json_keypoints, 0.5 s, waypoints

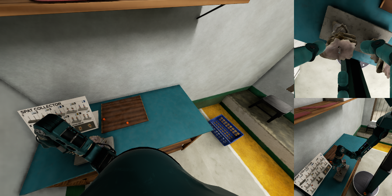R 308 416 241, 4 0 -100, 5 -100 0, 61, tips 0 -39 153, 34 19 153, -34 19 153. Base. Camera 106 -7 822, 64 -6 -77, -10 -100 0
{"arm": {"points": [303.6, 415.7, 361.2, 306.1, 456.4, 241.2, 310.5, 375.1, 241.3], "thumb": [0.0, -39.1, 152.6], "index": [33.8, 19.5, 152.7], "middle": [-33.7, 19.4, 153.0]}, "base": [0.0, 0.0, 0.000]}

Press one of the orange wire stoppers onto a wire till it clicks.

{"arm": {"points": [303.6, 415.9, 366.5, 305.9, 456.4, 246.4, 310.4, 375.1, 246.7], "thumb": [0.0, -39.2, 152.5], "index": [33.7, 19.8, 152.7], "middle": [-33.6, 19.2, 153.1]}, "base": [-0.1, 0.0, 0.000]}
